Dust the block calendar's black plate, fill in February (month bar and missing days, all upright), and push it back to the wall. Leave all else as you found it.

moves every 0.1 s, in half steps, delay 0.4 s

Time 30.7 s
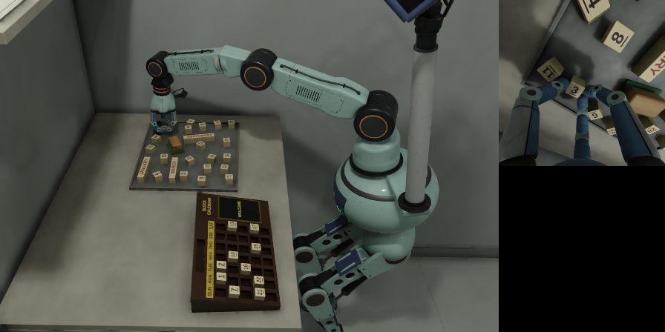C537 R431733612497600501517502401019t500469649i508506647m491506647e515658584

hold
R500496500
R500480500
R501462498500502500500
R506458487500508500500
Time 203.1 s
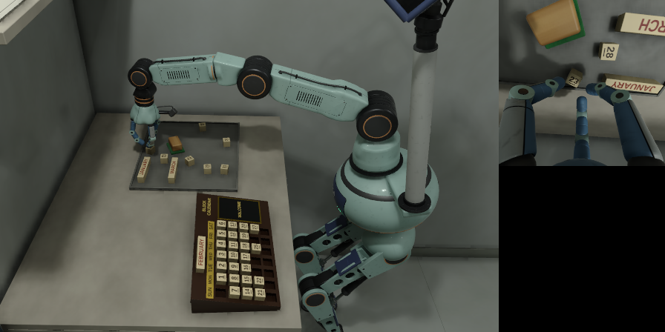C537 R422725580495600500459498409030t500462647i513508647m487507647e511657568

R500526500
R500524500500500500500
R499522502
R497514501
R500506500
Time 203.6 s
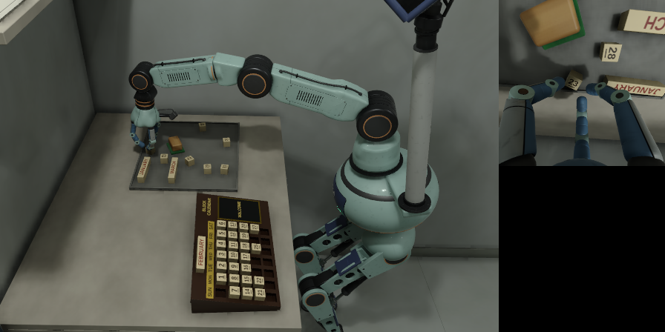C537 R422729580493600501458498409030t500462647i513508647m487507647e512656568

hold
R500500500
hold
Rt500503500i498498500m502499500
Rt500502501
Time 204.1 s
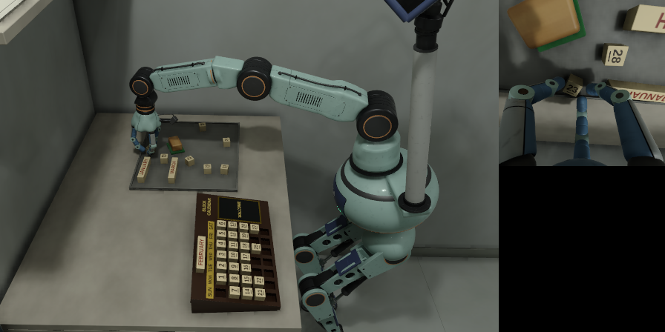C537 R422733580494600501458498409030t500462647i513508647m487507647e511658568

Rt500502501
Rt500502501i498498500m502499500
Rt500503501i497498500m502499500
Rt500504500i497499499m502499499
Rt500505500m502499500
Rt500505500
Rt500505500i499498500
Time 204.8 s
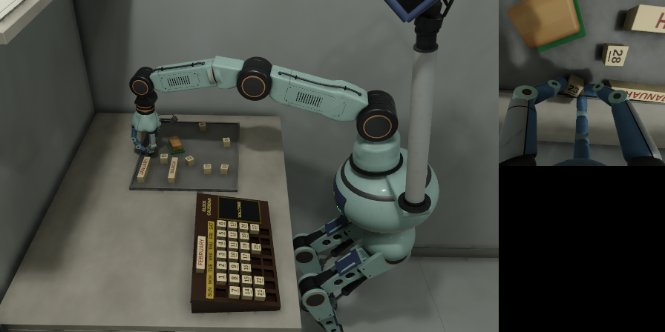C537 R422733580494600501458498409024t500465648i511506647m489506647e511658568

Rt500504499i499497499m502497499
Ri499496499m503496498
Ri499495498m502495498
Ri498495498
R500498500
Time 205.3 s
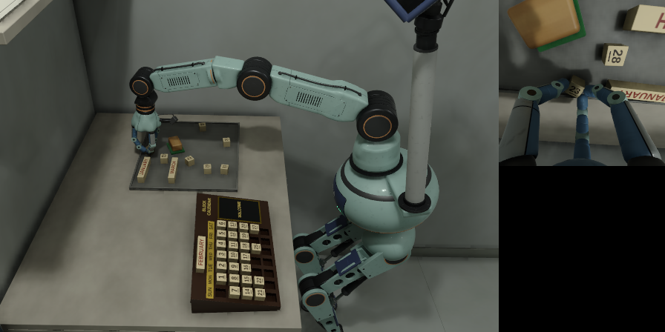C537 R422732580494600501458498409019t500469649i509506647m491506647e511658568

R500478500
R501456498
R508450488500506500500
R518454477498514499500
R531464458498526499500
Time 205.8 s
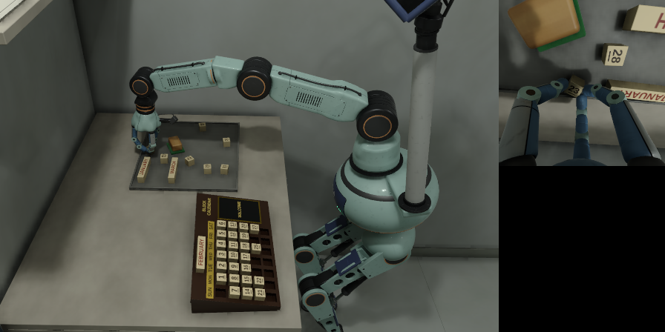C537 R422732580494600501458498409018t500468648i509504646m491505647e511657568

R544474439496538499500
R559482419496546499500
R568486407494554498500
R571488404495558496500
R571490404495558496500
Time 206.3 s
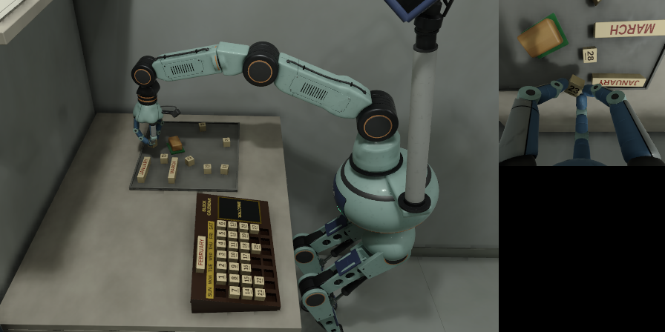C537 R427720573494600501445497416018t500468649i509504646m491504647e515644565

R569492403495558496500
R571492404495558496500
R572494402495558496500
R572496402495558496500
R569496403496558494500
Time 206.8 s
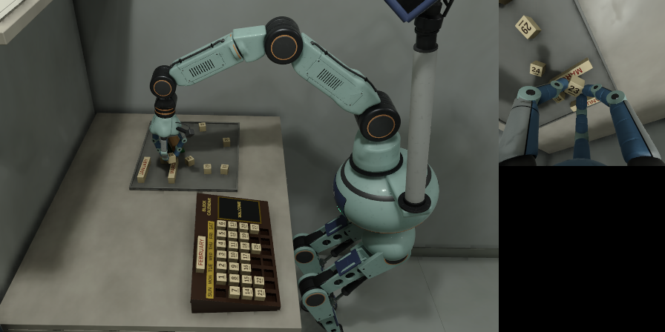C537 R446717547495600500411496455018t500468648i509504646m491504647e528622553

R568498405496558494500
R571500404497560497500
R571502404497558497500
R569502403496558494500
R569504403496558494500
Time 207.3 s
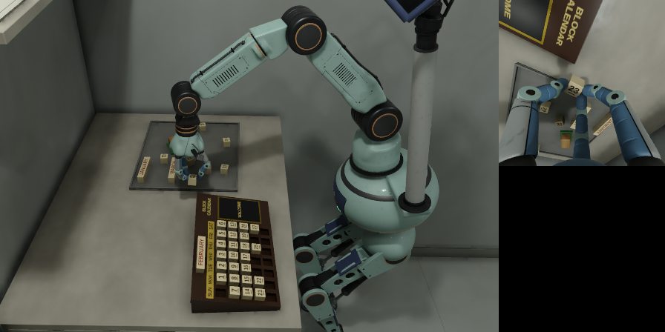C537 R465715520498600499400498509018t500468649i509504646m491504647e539611543

R569506403497558497500
R572508402498560495500
R572508402498560495500
R569510403498558495500
R570512401498558495500
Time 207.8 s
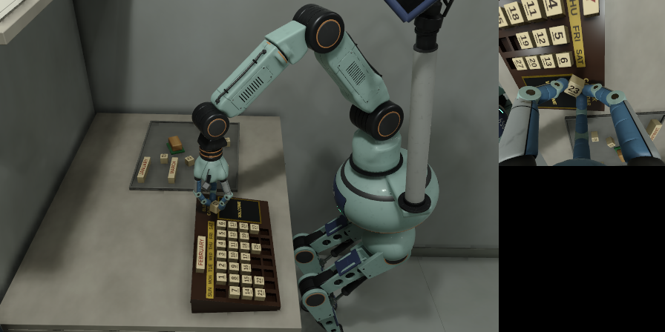C537 R485716494500600497420501560018t500468649i509504646m491504647e547606534

R569512403498558495500
R563512416498552495500
R551512431498542495500
R536514451499530496500
R520514471499520497500
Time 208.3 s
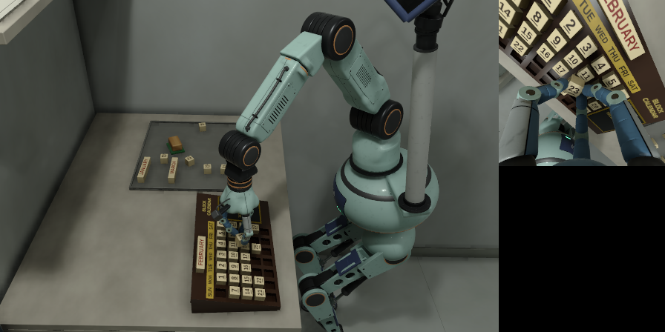C537 R505719466502600496464504593018t500468649i509504646m491504647e552607523

R511508487
hold
hold
hold
R497510503495498496500
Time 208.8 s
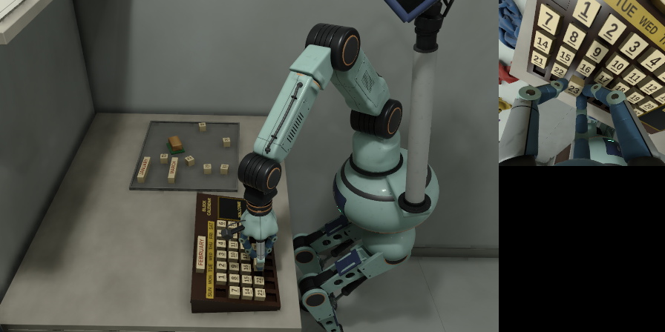C537 R515722452503600495494505600018t500468649i509504646m491504647e554610514

R496518507491496495500
R496518507492498497500
R497514503
R497512501
R498508499
R495504502
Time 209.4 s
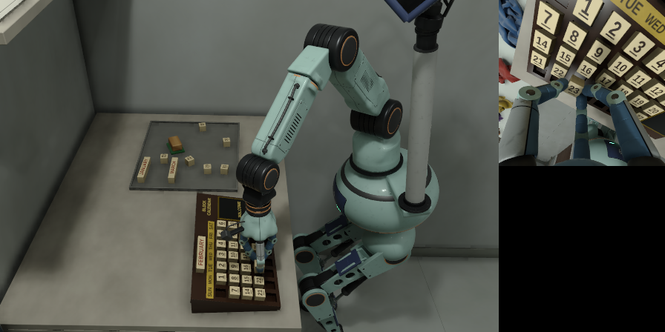C537 R515724452505599492493509599018t500468649i509504646m491504647e553610515

R494500504502500501500
R499502502506500508500
R505504498509502516500
R508506496509502518500
R506506496505500516500
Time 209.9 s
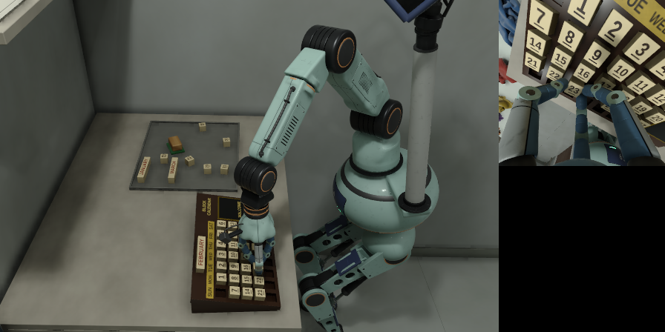C537 R514727453506599490493510599018t500468649i509504646m491504647e552611515

R503502497502500511500
R503500499
hold
hold
Rt500497499i502501500m498501500
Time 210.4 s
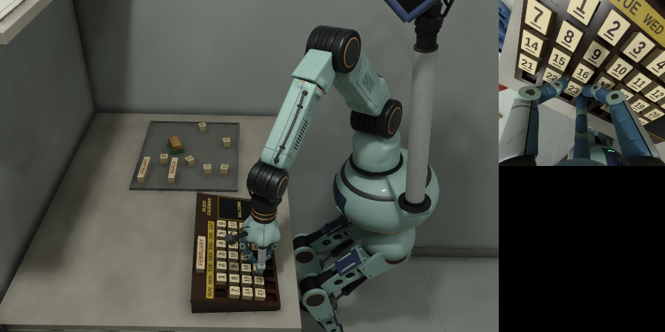C537 R515728453493600496493504600018t500467649i508504646m492504647e555610513

hold
hold
Rt500496500i502501500m498501500
Rt500494501i502501500m498501500
Rt500492501i502501500m498501500
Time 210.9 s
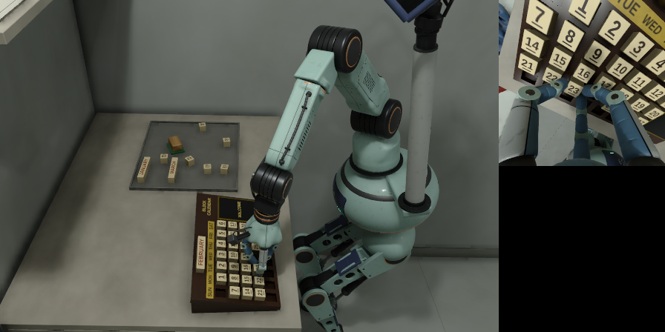C537 R515728453491600496493503600019t500467648i508504646m491504647e555610513

Rt500492501i503501500m498501500
Rt500492501i502501500m498501500
Rt500492501
Rt500491501
Ri502501501
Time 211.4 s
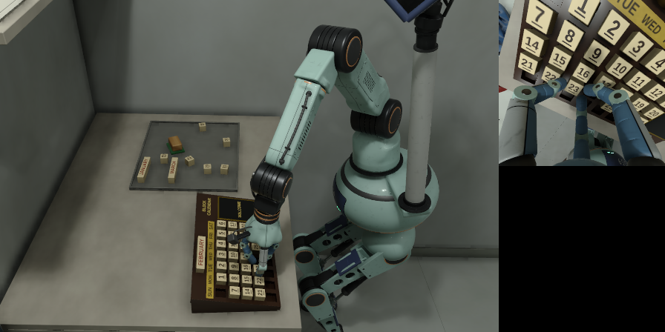C537 R515728453491600496493503600025t500465647i511506646m489506647e555610513

hold
R499502497i501501501
R501490498i502501501
R503476499t500491501
R499470508502494501500t500492501i501500500
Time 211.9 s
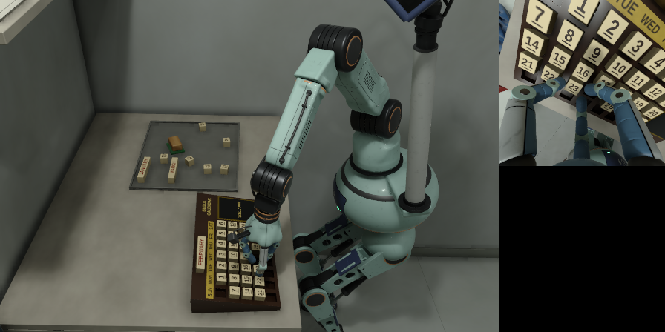C537 R515728453491600496493503600028t500463647i512506646m487507647e555610513

R492474525502486501500t500498500i499500500
R478482545503476499500t500505499i499500500
R467490567504464499500t500506499
R456496586504454499500t500506499m500501500
R449500599506448500500t500504499
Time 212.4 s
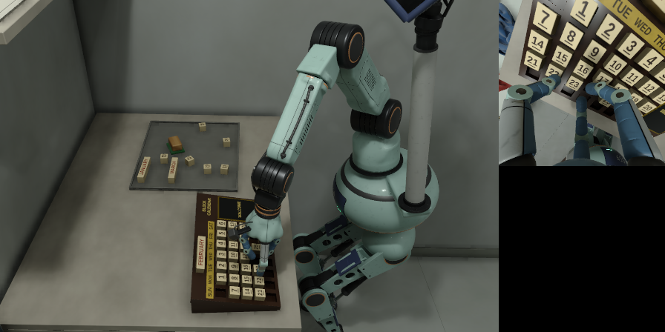C537 R515723454491600496491503600035t500454648i514507647m487507647e557608515

R446500604506444500500
R446500602506444500500
R446502604506442500500
R446502604506442500500
R446502604506444500500
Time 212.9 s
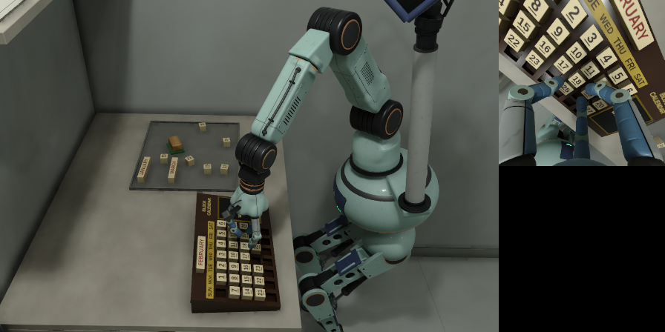C537 R505721473493600497456500590030t500461647i513507647m487508647e555604526

R446502602506444500500
R446504602504442499500
R446504604505442498500
R446504604504442499500
R446506604504442499500
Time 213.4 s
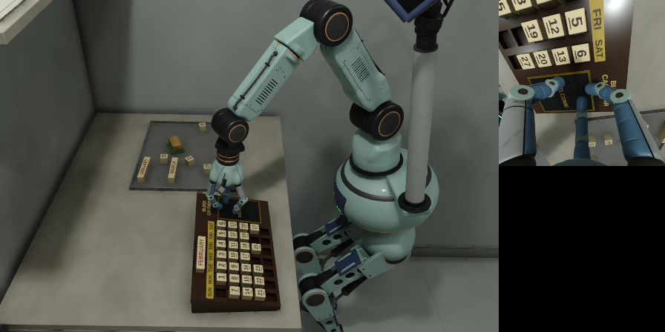C537 R490721502495600497416497555030t500462647i513507647m487508647e551603537

R446506604504442499500
R446506602504444499500
R446506602504444499500
R446506602504444499500
R453506589504450499500
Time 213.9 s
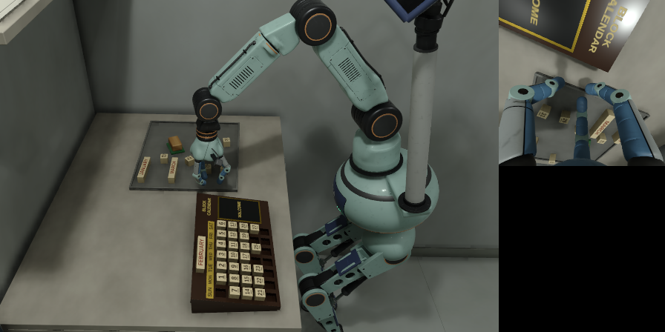C537 R475722531498600498400498503030t500462647i513507647m487508647e544606546

R462506574503458499500
R472506550502470501500
R483506532502482501500
R493502514502492501500
hold
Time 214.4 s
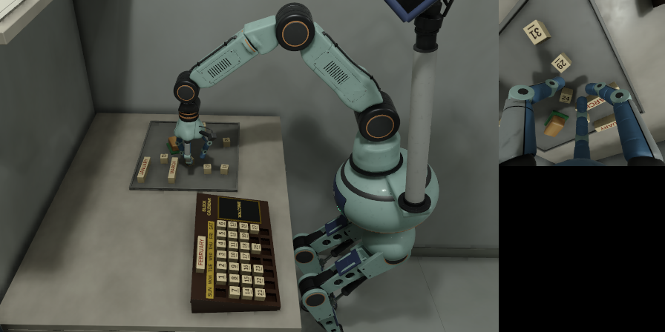C537 R461724558500600499412500453030t500462647i513507647m487508647e534614556

hold
hold
hold
hold
Ri498499500m502499500
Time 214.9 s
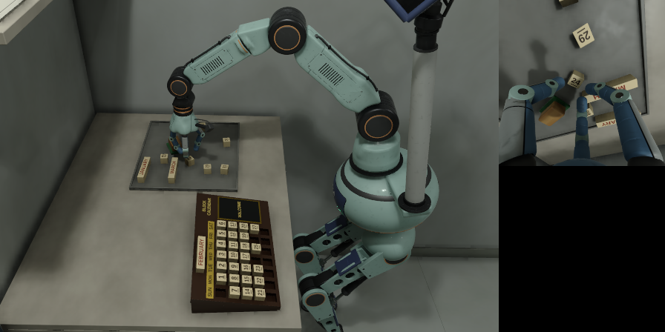C537 R456725566500600500420500440030t500462647i513507647m487508647e531618560

hold
Ri498499500
Ri498499500m502499500
Ri498499500m502499500
Ri497499500m502499500
Ri498499500m502499500
hold
Rm501499500
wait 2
R496514501
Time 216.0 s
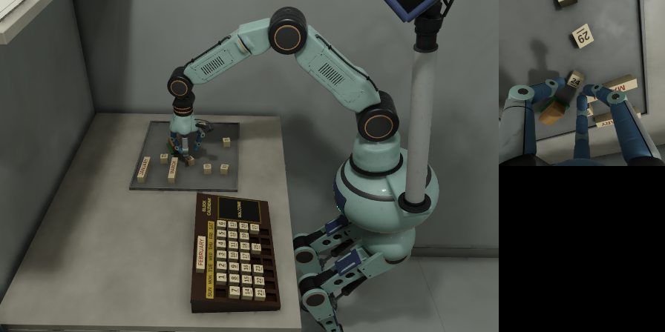C537 R456725566500600500420500440023t500462647i509505647m491506647e531617560

R494526500
R496530501
R498528499
R500520500
R500514500
hold
R500502500
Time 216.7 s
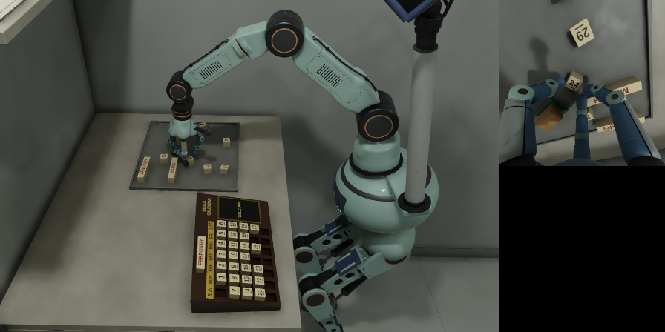C537 R456729566500600500420500440023t500462647i509505647m491505647e529620560

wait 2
Rt500502501
hold
Rt500502501
Rt500503501
Rt500504501
Rt500504500
Rt500506499
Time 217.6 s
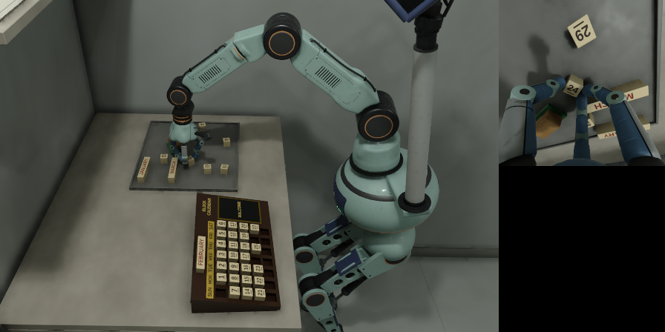C537 R455733566500600500420500440021t500464648i509505647m491505647e528622560

Rt500507499
Rt500506499i500500499
Ri501499499m501498499
Ri501497499m501497499
Ri501496500m501495499
R500496500i500496500
R500478500m501495499
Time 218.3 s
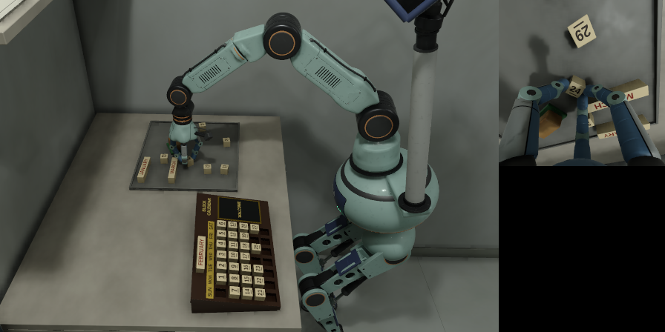C537 R455733566500600500420500440019t500469648i509506647m491506647e528621560

R503458499
R508452490500506500500
R515456475500516500500
R525466451500528500500
R538476431500540500500
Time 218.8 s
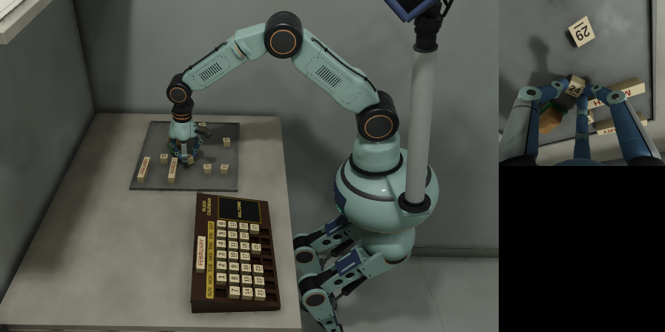C537 R455729566500600500420500440018t500469648i509505647m492505647e529621560

R549484411502552501500
R558488399502560501500
R560490394499562502500
R560492394499564502500
R560494394499566502500
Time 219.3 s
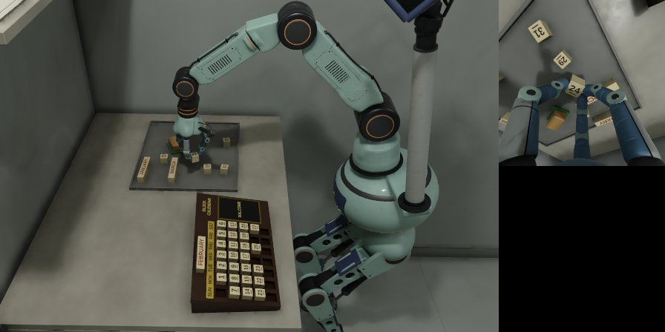C537 R463720554499600501407500462018t500469648i509505647m492505647e536612555

R560496394499564502500
R560498394499564502500
R560498394499564502500
R561500394499564502500
R561504394499564502500
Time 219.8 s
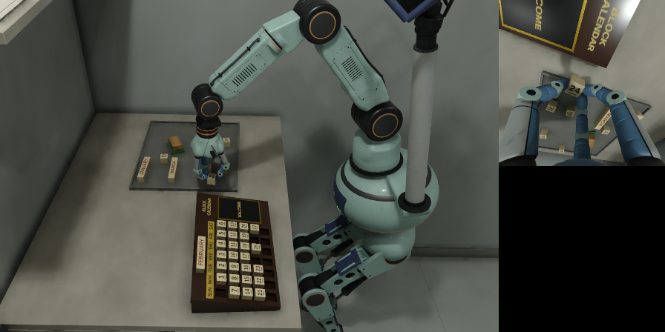C537 R479717525498600504402497521018t500469648i509505647m492505647e547604545

R560506394499564504500
R560506394499566504500
R560506394499566504500
R558508397499562504500
R553510406497556503500
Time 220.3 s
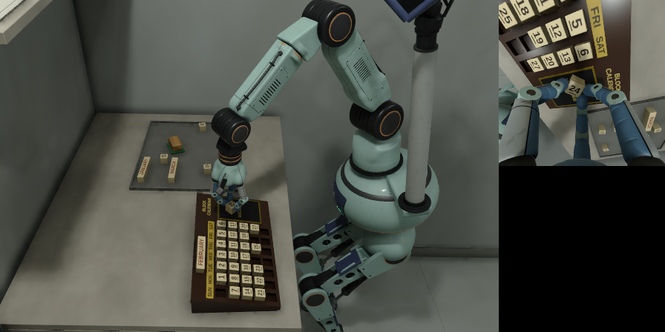C537 R496718495498600506432494573018t500469648i509505647m492505647e553602534

R544512422497548503500
R531512447499534502500
R517512468499520502500
R507508486498510499500
hold
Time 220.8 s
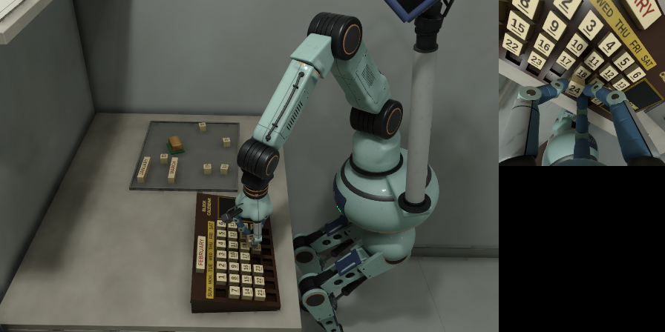C537 R512720468497600507482492598018t500469648i509505647m492505647e556605521

R500500500
hold
hold
R498508499
R498516499
